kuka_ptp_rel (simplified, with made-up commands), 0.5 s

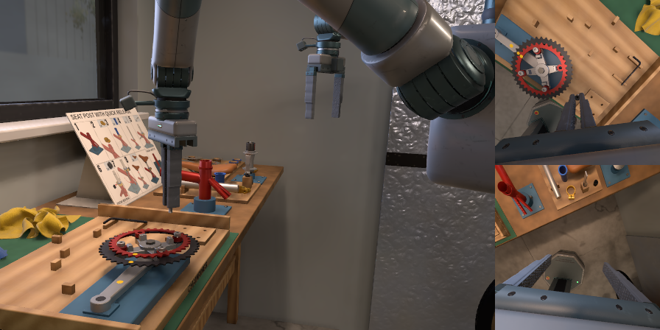R joints 111 32 -91 113 -69 92 -99, 510 -113 1087, 0 0 -100, 0 -100 0, 128. L joints -35 132 8 115 112 -47 110, 499 444 925, 0 0 -100, 98 -22 0, 10. Torso joints 670. Camera -173 958 1158, 66 -73 -18, -73 -68 4

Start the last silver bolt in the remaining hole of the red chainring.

R: PTP_REL {A1 0.01, A2 -0.03, A3 0.00, A4 -0.06, A5 0.02, A6 0.02, A7 -0.03}
L: PTP_REL {A1 3.28, A2 2.55, A3 -13.24, A4 -4.04, A5 9.69, A6 6.98, A7 37.17}
L: GRIP(0.1)
